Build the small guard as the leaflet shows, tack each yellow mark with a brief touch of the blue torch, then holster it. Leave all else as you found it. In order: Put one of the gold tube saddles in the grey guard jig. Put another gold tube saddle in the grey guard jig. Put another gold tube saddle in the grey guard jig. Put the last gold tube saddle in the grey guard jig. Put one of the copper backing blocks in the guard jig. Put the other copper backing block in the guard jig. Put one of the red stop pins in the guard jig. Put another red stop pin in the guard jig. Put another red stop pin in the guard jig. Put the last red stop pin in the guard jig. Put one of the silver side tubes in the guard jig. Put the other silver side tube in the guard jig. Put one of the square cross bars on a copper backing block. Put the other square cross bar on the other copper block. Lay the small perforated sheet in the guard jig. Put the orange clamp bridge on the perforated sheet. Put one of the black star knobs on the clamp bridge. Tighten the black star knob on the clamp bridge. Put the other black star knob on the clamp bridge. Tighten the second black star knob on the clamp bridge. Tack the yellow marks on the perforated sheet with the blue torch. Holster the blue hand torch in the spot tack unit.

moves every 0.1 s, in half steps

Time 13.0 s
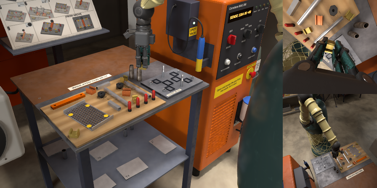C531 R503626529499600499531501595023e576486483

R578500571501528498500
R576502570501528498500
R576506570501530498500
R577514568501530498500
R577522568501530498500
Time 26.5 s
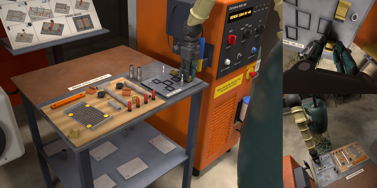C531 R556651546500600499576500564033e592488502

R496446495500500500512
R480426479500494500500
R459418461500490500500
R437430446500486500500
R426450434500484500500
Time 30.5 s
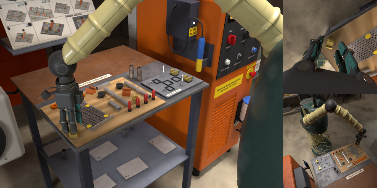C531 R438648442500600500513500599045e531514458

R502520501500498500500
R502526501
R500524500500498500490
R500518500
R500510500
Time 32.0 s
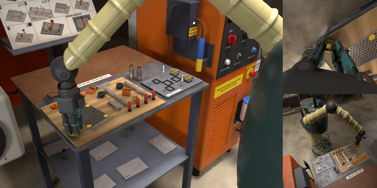C531 R439651443500600500512500599023e529516458

R536452543500512500500
R557462569500518500500
R564472584500520500500
R570480590501520498500
R571486588499518497500e550466548
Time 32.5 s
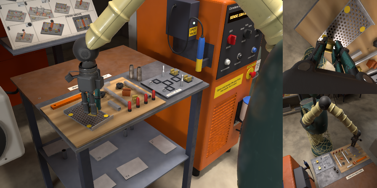C531 R455643464499600500529500596023e542504466

R571488588498518499500e549470552
R570492593500518500500e549472545
R570494590501518498500e547476541
R569494587501518498500e547480541
R570496590501516498500
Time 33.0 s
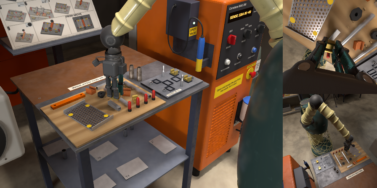C531 R474641489499600499545501589023e556497480

R572498591501516498500
R572498591501518498500
R568500589501518498500
R568502589500518500500
R570504590500518500500
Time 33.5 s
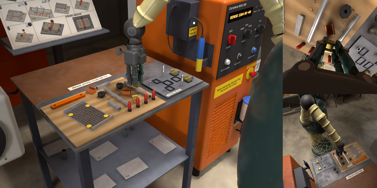C531 R494641514499600499559501581023e570493491

R572506591501518498500e543498540
R570508590501518498500e540500541
R568510586503518499500e537502539
R562512580503518499500
R556516571501518498500
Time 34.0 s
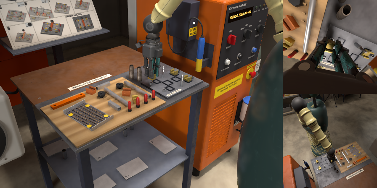C531 R513644538499600499572501569023e581494504

R539518553501514498500
R524518533500508500500
R510510514502504501500
hold
R499498497
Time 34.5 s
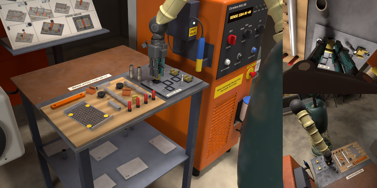C531 R518648544499600500576501565023e583495508

hold
hold
hold
R499498497
hold
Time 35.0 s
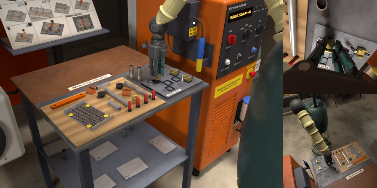C531 R518648544499600500576501565023e583495508

R498498499
hold
hold
hold
R501510498
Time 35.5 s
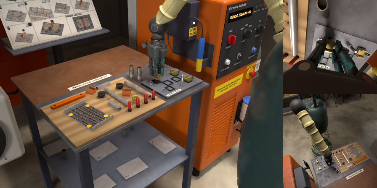C531 R517648544499600500576501565023e583495508

R501520498
R500520500
R500514500
R500510500
R498510499500500500500
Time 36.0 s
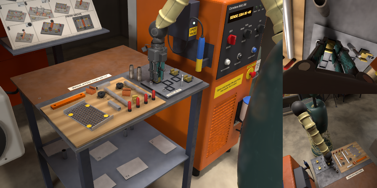C531 R518653544499600500576501565023e580498509

hold
hold
R501502498500500500514
R500500500500500500510
R500500500
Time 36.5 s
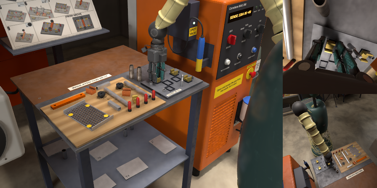C531 R517653544500600500576500565033e579498509

hold
hold
hold
hold
hold
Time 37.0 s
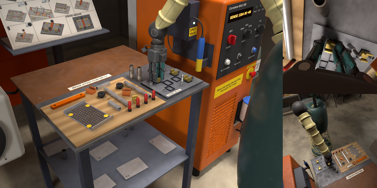C531 R517653544500600500576500565033e580498509

R498474496
R493450488500504500496
R479442460500510500500
R461448428500516500500
R446462411500520500500
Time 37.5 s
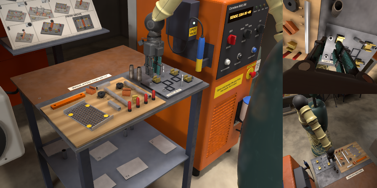C531 R511641533499600500582501557029e580491499

R443478405498522499500e459484427
R444490403498522499500e456492430
R445498406500520500500e453496430
R447504410500520500500
R453510418497518501500
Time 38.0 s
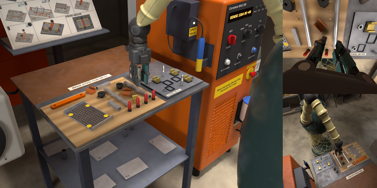C531 R496639507500600500592500540029e567489478

R468516443497514501500
R482518469499510502500
R492512487
R496504495
hold
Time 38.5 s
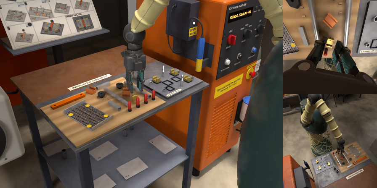C531 R492643501500600500594500534029e561490472

R502498501
hold
hold
hold
R502500501
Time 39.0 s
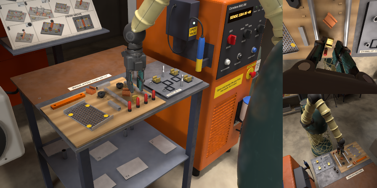C531 R492642501500600500594501534029e562490472

hold
hold
hold
R500516500
R500534500
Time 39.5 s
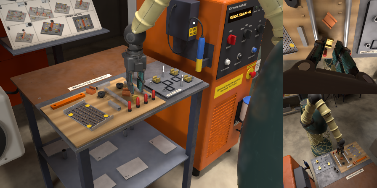C531 R493645501500600500594501534029e561491473

R497544501500498500500
R497542501
R501532498
R501520498500500500500
hold
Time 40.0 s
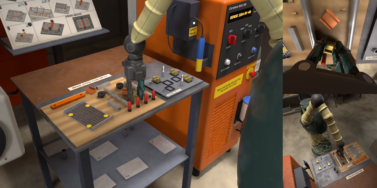C531 R493654501500600499594500535029e555496475

R500502500
R500500500500500500470
hold
hold
hold
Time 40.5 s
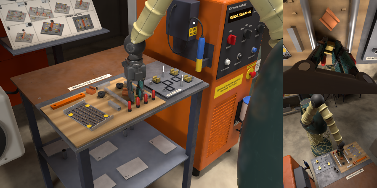C531 R493654501500600499594500535023e555496475

hold
hold
R500478500
R505452503
R521428512500494500500
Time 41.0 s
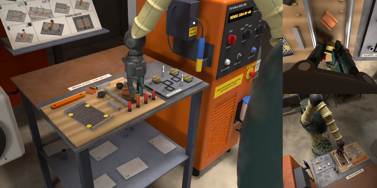C531 R493647502500600500593500536023e558493474

R538418523500488500500
R557430538500486500500
R572454548501482498500
R580478553501480498500
R585496557498480499500e570488557
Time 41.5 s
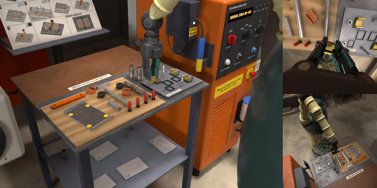C531 R512634514500600500586501550023e579483480

R585514557500482500500e562498563
R582528554501482498500e547506555
R571544545501482498500e524514550
R555552537501484498500e508520546
R535548523501490498500
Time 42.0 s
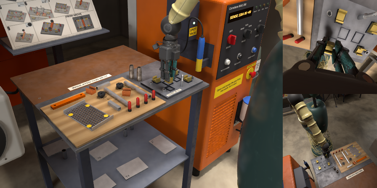C531 R531644526500600499577501563023e591485496

R515536510
R506520502
R501506498
R498498499500498500500
R500498500
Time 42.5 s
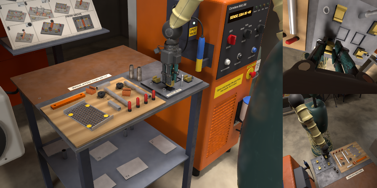C531 R532648527500600499576500565023e588488499

hold
R501500498
R498510499
R500518500
R500520500
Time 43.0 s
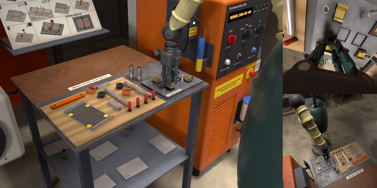C531 R532650527500600499576500565023e587489500

R500516500
R501510498
R501510498
R500508500
hold
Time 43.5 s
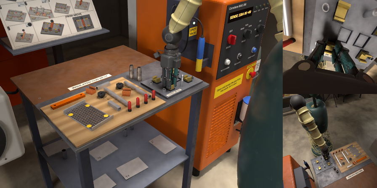C531 R532653527500600499576500565023e585491501

hold
R500502500500500500515
R500500500500500500510
hold
hold
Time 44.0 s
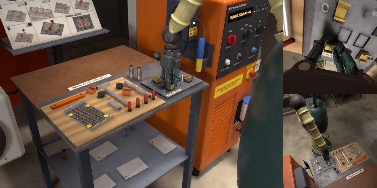C531 R532653527500600499576500565033e585491501

hold
hold
hold
hold
R497476498
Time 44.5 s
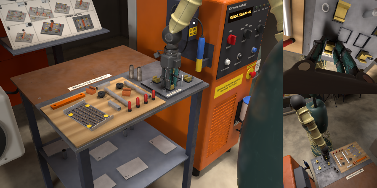C531 R532653527500600499576500565033e585491501

R489456498500496500507
R463454490502480501500
R435466483500466500500
R415480480500462500500
R411490479500464500500
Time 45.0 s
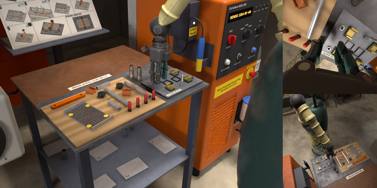C531 R516643523500600500558500582040e586489499

R410494476500464500500
R410496476500462500500
R410502476499462502500e460532521
R412508477501464503500e458536523
R421512481501466503500e457536517
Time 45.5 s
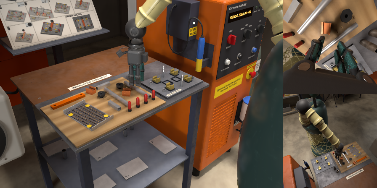C531 R492644517501600500526500597040e574497502

R433514482499468502500e461536515
R451516487499476502500e469528513
R471518493502486501500e479520510
R488510497502494501500e491510506
Re499502502
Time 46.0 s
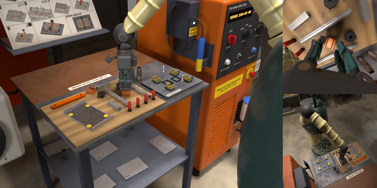C531 R482648515501600500510500600040e566504505

R503500499499500502500
R503500499
R500502500
R498510499500498500500
R499518497
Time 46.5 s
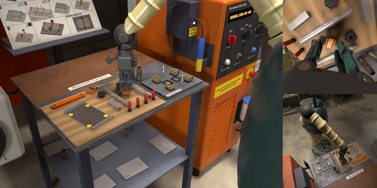C531 R482649515500600500509500600040e566504506

R500524500500498500500
R500524500
R500518500
R501512498
hold
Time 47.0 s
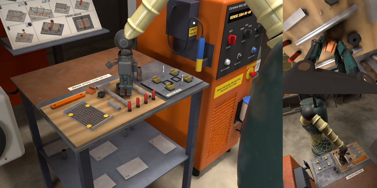C531 R482654515500600499508500600040e563507507

hold
R498500499500500500460
hold
hold
hold
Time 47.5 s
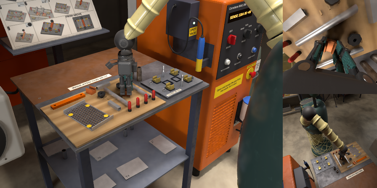C531 R482654515500600499508501600029e563507507

hold
hold
R505476503500502500500
R516456508500508500500
R542448523500518500500
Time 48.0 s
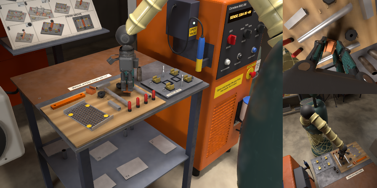C531 R485648516500600499513500599029e566504506

R568454538500526500500
R583464548500532500500
R589476550500532500500
R591484551501532498500
R590488553499532497500
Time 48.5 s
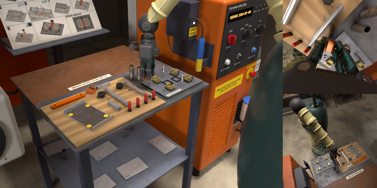C531 R508641530499600500542501591029e584494506

R590494553499530497500
R592498554501530498500e554486509
R590502553501532498500
R589508550500532500500
R583516548501530498500
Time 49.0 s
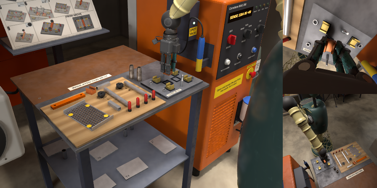C531 R533642544499600499567501575029e599490509

R570522542501528498500
R549528528501522498500
R527526513501512498500
R509514504
R502504501500502500500
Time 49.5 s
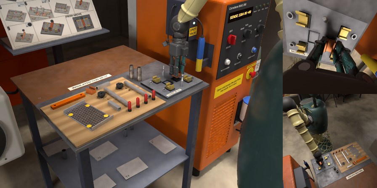C531 R543648550500600500576500565029e600492512

R500498500
hold
hold
hold
R497498498
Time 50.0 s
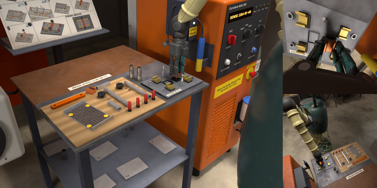C531 R543648550500600499577501564029e600492512

hold
hold
hold
R499508497
R499518497
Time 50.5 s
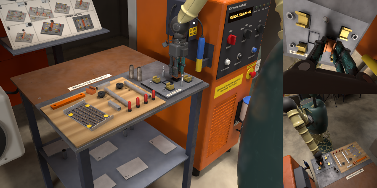C531 R542650549500600499577501564029e599492512

R501518498
R501514498
R501512498
R498510499
R498508499
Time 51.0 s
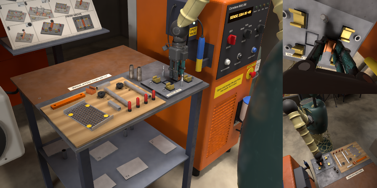C531 R543653550500600500577500564029e596494514

R498502499
hold
hold
R498502499500500500515
R498500499500500500509
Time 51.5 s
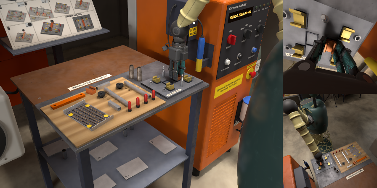C531 R543654550500600500577500564041e596494514

R498498499
hold
hold
hold
hold
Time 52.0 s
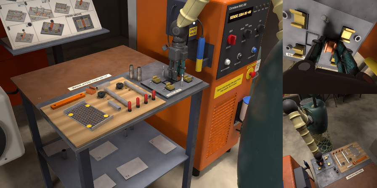C531 R542653550500600500577500564039e596494514

hold
hold
hold
hold
R501500498
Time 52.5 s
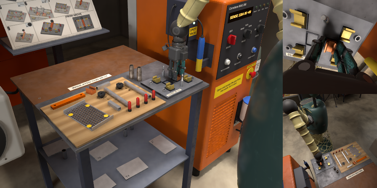C531 R542653549500600500577500564039e596494514

hold
hold
R500498500
R500494500
R500476500
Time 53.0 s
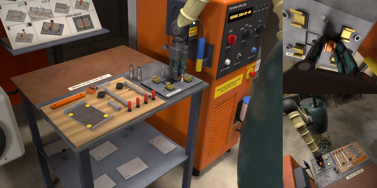C531 R543652550500600500577500564039e597494513

R494454498
R471434490500496500500
R443424481500494500500e509476468
R418440475501494498500e484488473
R403460472500492500500e459500478
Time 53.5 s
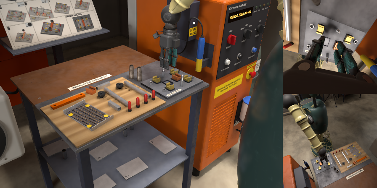C531 R529636545500600500574500568039e599488506

R396478469498492499500e443510484
R392486467500492500500
R392494467500492500500
R392498467499492502500
R391504468499494502500
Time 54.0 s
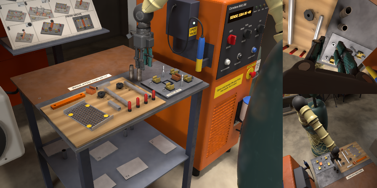C531 R499633537501600500568500573039e581492501

R391508468499494502500
R391512468501492503500
R394514468501492503500
R396516469499494502500
R396520469500494500500e430550494
